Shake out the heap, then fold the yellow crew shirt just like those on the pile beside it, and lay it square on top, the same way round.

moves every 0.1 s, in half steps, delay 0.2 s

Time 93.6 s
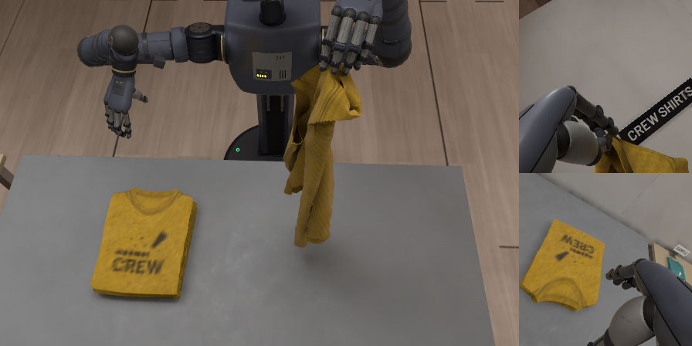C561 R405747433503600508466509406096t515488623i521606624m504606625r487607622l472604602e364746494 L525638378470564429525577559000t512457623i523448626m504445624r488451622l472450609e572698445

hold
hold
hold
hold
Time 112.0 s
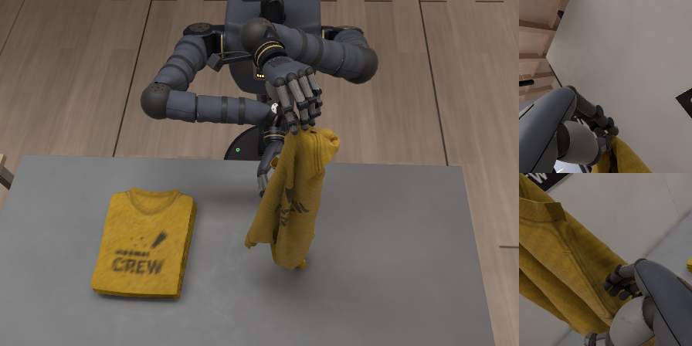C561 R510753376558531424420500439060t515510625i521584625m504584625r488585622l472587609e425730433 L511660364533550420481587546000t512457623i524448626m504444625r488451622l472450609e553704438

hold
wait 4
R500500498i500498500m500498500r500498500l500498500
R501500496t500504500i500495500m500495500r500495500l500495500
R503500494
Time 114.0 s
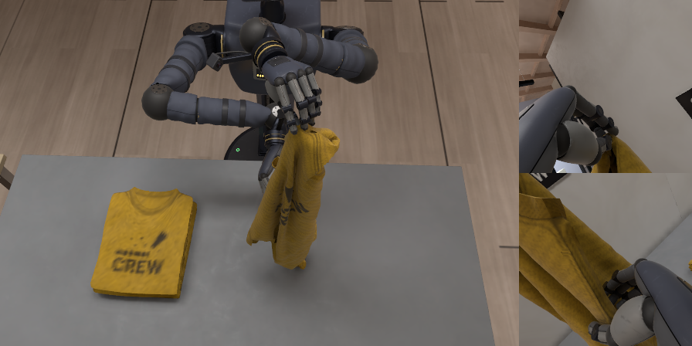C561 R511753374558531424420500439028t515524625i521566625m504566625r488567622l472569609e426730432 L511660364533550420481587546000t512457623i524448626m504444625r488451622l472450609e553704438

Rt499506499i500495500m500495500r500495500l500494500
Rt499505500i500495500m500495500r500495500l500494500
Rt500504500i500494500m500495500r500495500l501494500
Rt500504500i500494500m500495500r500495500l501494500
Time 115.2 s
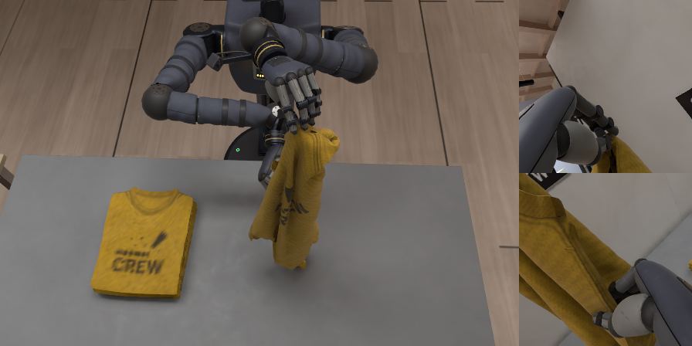C561 R511753374558531424420500439000t515536626i521550626m504550627r488548622l472549610e426730432 L511660364533550420481587546000t512457623i524448626m504444625r488451622l472450609e553704438

Rt505537482i497480491m501489493
hold
hold
hold
Rm503492496
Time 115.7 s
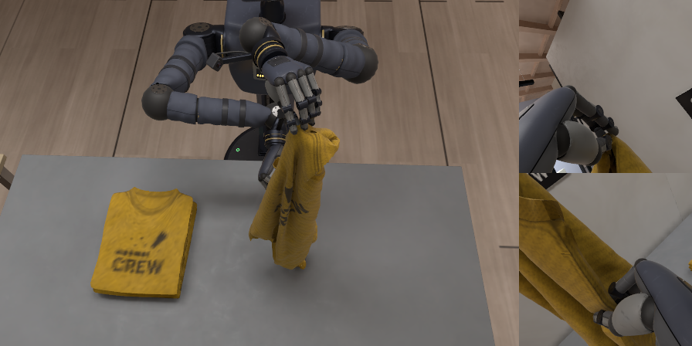C561 R511753374558531424420500439000t515538625i522549625m502547625r488547622l472549609e426730432 L511660364533550420481587546000t512457623i524448626m504444625r488451622l472450609e553704438

hold
Rt504535483
hold
hold
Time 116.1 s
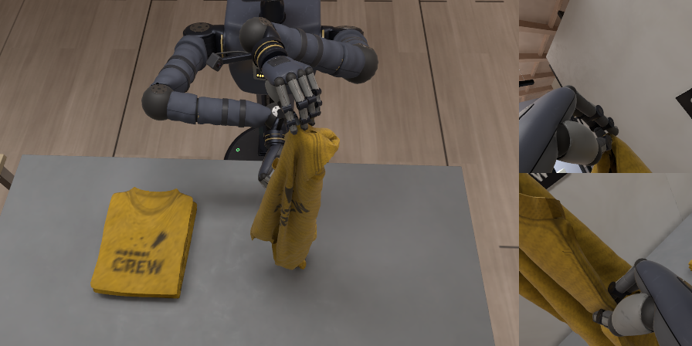C561 R511753374558531424420500439000t516538625i522549625m507548626r488547622l472549609e426730432 L511660364533550420481587546000t512457623i524448626m504444625r488451622l472450609e553704438

hold
hold
hold
hold
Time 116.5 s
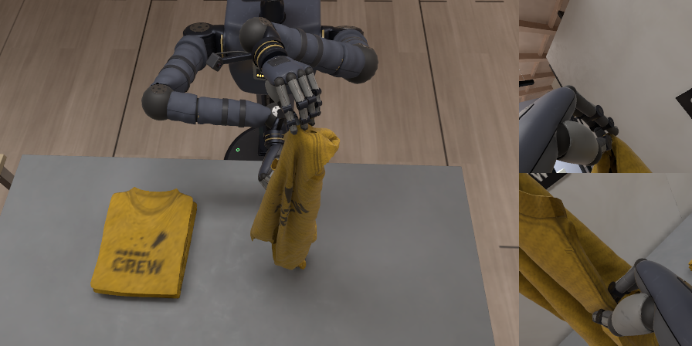C561 R511753374558531424420500439000t516538625i523549625m508548626r488547622l472549609e426730432 L511660364533550420481587546000t512457623i524448626m504444625r488451622l472450609e553704438

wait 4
R496494501500500502500 L508496501
R490486503499500506500 L516494502502502500500
R483478504499498510500 L523490505502504500500
R479470505498496512500 L531486506502506500500
R473462506498496514500 L540484506504508501500
R471458506500498516500 L544484506504508501500e544494506
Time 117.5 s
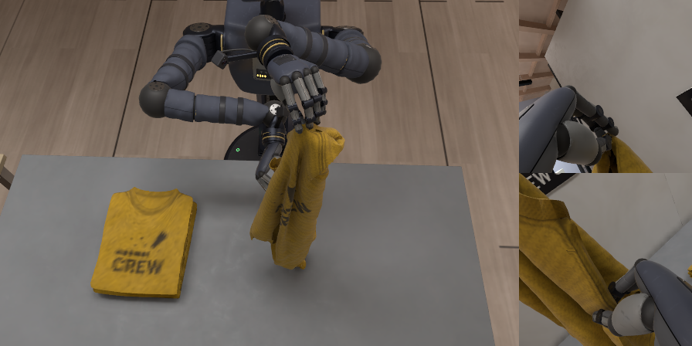C561 R508750374557533425421496439000t516538625i523549625m508548626r488547622l472549609e424728434 L514659364532551420482586547000t512457623i524448626m504444625r488451622l472450609e556704438

R469456506499498518500 L544484506504508501500
R471452506497496518500 L543482508504508501500
R471450506497496518500 L541482508504510501500
R471450506499496518500 L541482508504508501500
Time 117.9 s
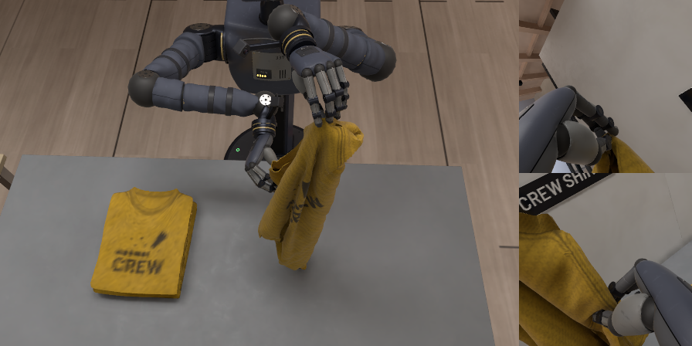C561 R502742376554539426423487437000t516538625i523549625m508548626r488547622l472549609e418722438 L523656365527553420484585551000t512457623i524448626m504444625r488451622l472450609e564703439

R473448506499496518500 L542482506504508501500
R473446504498498516500 L542480506504508501500
R473444504498498516500 L541480508504508501500
R475442505499496518500 L539480508504508501500
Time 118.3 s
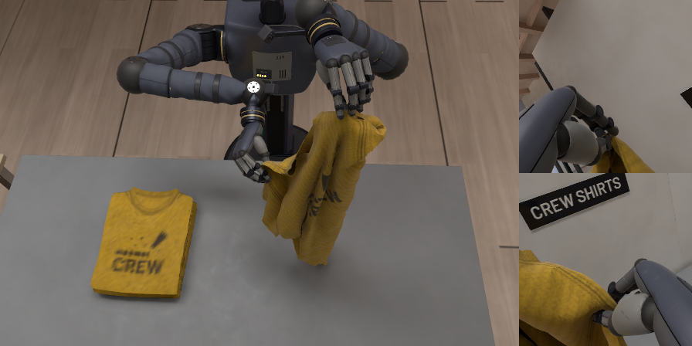C561 R495731377551546427428476435000t516538625i523549625m508548626r488547622l472549609e412715444 L532652366521556420488583554000t512457623i524448626m504444625r488451622l472450609e572703440

R475440505499496518500 L539480508504508501500
R475440505497496518500 L537482507504508501500
R477440505497496518500 L535486507504508501500
R479440505497496518500 L535492507504508501500e527498512
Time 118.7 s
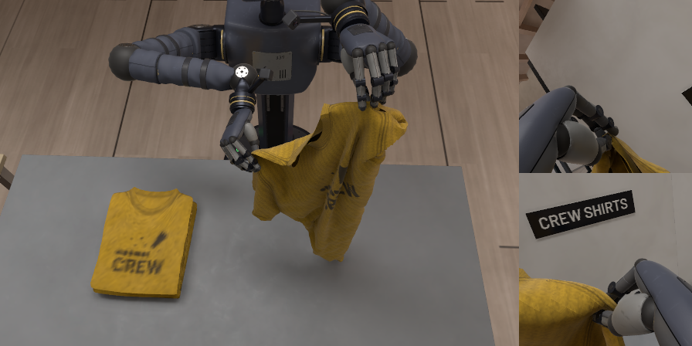C561 R490718378546552428434466433000t516538625i523549625m508548626r488547622l472549609e407710450 L541648368516558421491581558000t512457623i524448626m504444625r488451622l472450609e577703442

R481440503497496518500 L533496507504510501500
R483438504498498516500 L533498509504510501500
R485438504498498516500e501474524 L531500508504508503500
R485438504497496518500 L529502508504508503500
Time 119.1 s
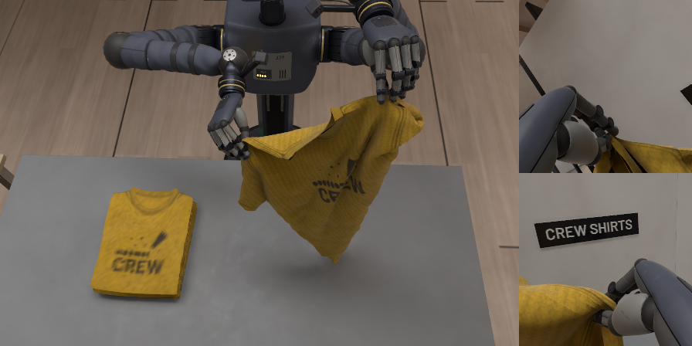C561 R485705378541556428441456432000t516538625i523549625m508548626r488547622l472549609e405705456 L549646369511561422495579561000t512457623i524448626m504444625r488451622l472450609e582703444

R485440504499496518500 L527502508504508501500
R485440504499496518500 L525502508504508501500
R488442502497496518500 L525504508504508501500
R490442503498498516500 L525506510504508501500
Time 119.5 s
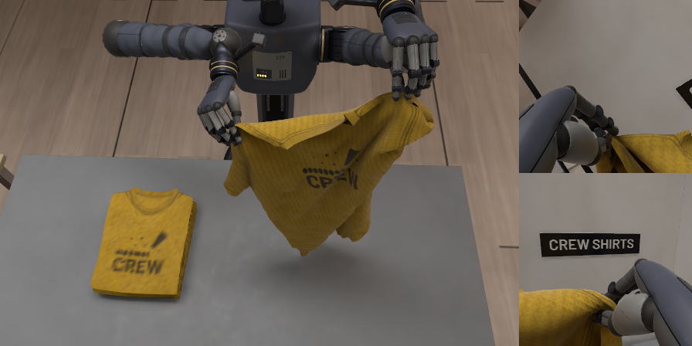C561 R481692379535561429449448431000t516538625i523549625m508548626r488547622l472549609e406700461 L555647371505564423498577563000t512457623i524448626m504444625r488451622l472450609e587704445

R493446503498498516500 L523508509504508501500
R493446505497496518500 L525512510504508501500
R493450503497496518500 L521518509506508501500
R493450503497496518500 L519522507506508499500
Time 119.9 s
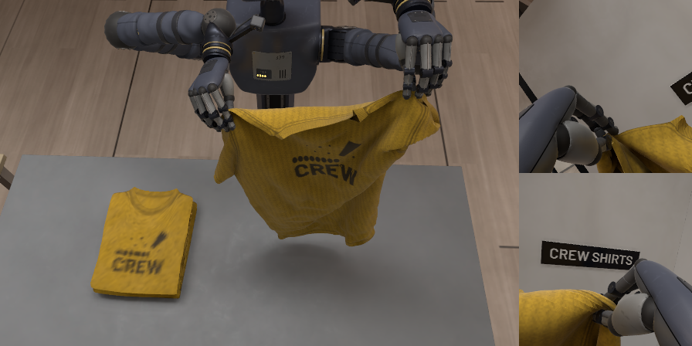C561 R479679380528564429458441431000t516538625i523549625m508548626r488547622l472549609e408696463 L560648372500566425501575566000t512457623i524448626m504444625r488451622l472450609e591706446

R496452501497496518500 L519524509504508501500
R496454501498496516500 L519528509504508501500
R497460504498498516500 L517528508504508501500
R497466504498498514500 L513526508504508501500
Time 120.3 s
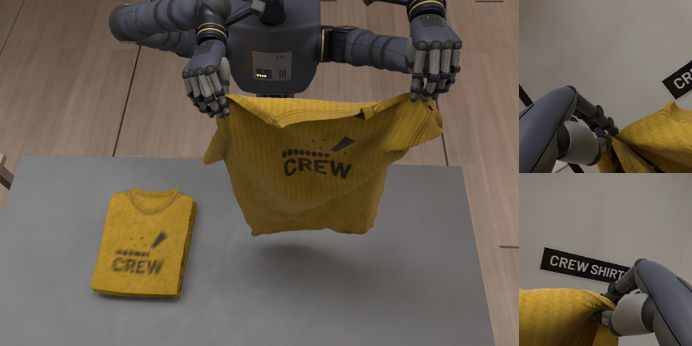C561 R477669380521567429469436430000t516538625i523549625m508548626r488547622l472549609e412693465 L564653374495568427505573568000t512457623i524448626m504444625r488451622l472450609e597710446

R498474502499498510500 L509520505504506501500
R498482500497498506500 L503514505
R498490500 L502508502
R498496502
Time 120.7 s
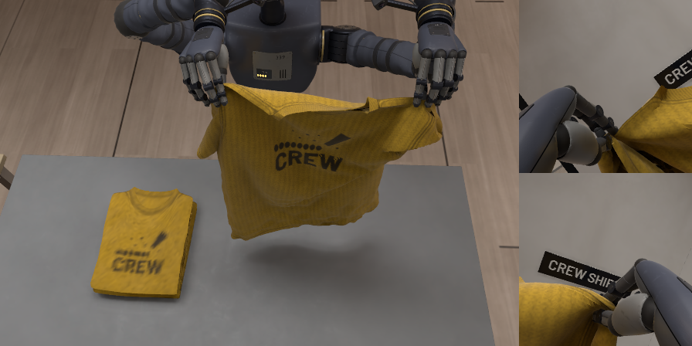C561 R476661380515568429477432430000t516538625i523549625m508548626r488547622l472549609e415690466 L568659376491570429509571570000t512457623i524448626m504444625r488451622l472450609e601715446

R500500502500500500500
R500500502
hold
hold
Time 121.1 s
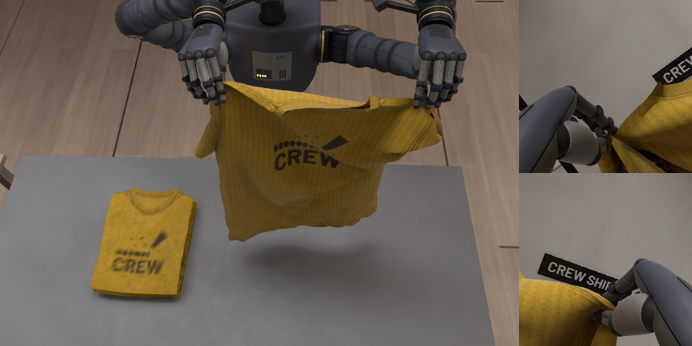C561 R476660380515568428478431431000t516538625i523549625m508548626r488547622l472549609e416690466 L568660376491571430509571570000t512457623i524448626m504444625r488451622l472450609e602716446

hold
hold
hold
hold
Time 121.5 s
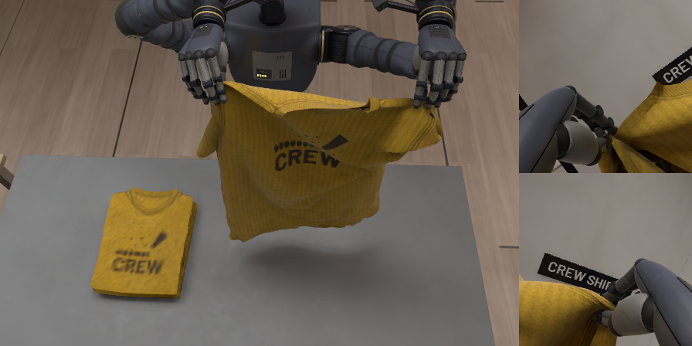C561 R476660380515568428478431431000t516538625i523549625m508548626r488547622l472549609e416690466 L568660376491571430509571570000t512457623i524448626m504444625r488451622l472450609e602716446

hold
hold
hold
hold
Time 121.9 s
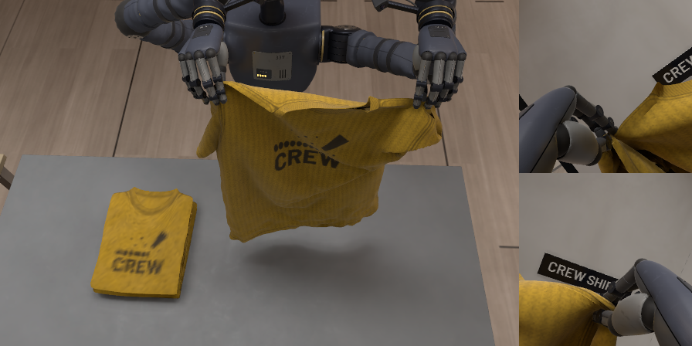C561 R476660380515568428478431431000t516538625i523549625m508548626r488547622l472549609e416690466 L568660376491571430509571570000t512457623i524448626m504444625r488451622l472450609e602716446

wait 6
R498492498 L498492500
R498460488 L498460488
R499426478 L499426476
R499418476 L497418475
R500448486 L498446486
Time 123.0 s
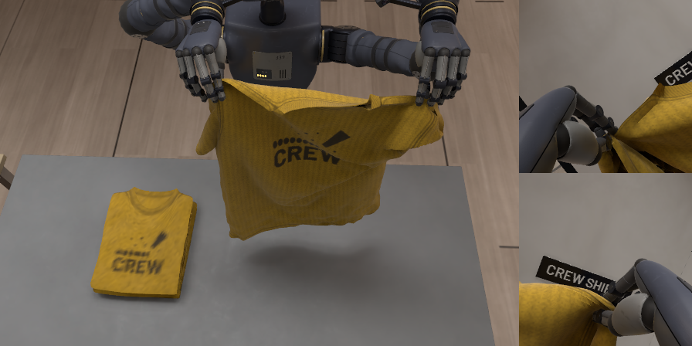C561 R476654378515568428478432430000t516538625i523549625m508548626r488547622l472549609e419689466 L568654374491571430509571570000t512457623i524448626m504444625r488451622l472450609e599713446

R500488500 L500486500498500500500
R501530520 L503530521e545536496
R501564538 L505566539e577566495
R501578549 L503580549e579574499
